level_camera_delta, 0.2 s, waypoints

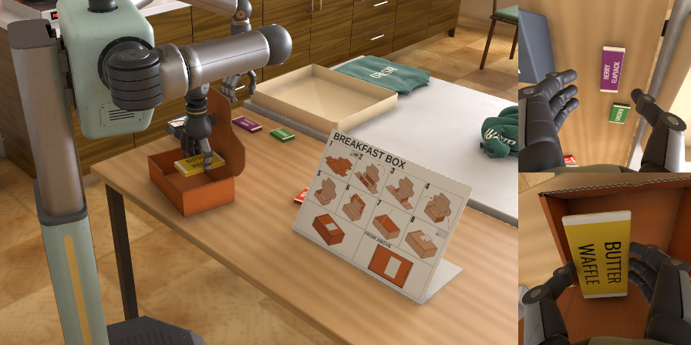R -173 882 1571, 0 100 0, -51 0 86, 70, tips 0 -48 145, 23 40 146, 0 40 146, -23 40 146. L -63 879 2047, 0 100 -1, 76 1 65, 75, tips 0 47 145, 23 -45 146, 0 -46 146, -23 -46 147. Base. Camera 1011, 0 51 86, 100 0 0

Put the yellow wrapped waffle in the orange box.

R490550510498492503486t500514499i500492499m500493499r500493499 L500499499500499500501t500500500i500500500m500500500r500500500 B499500500
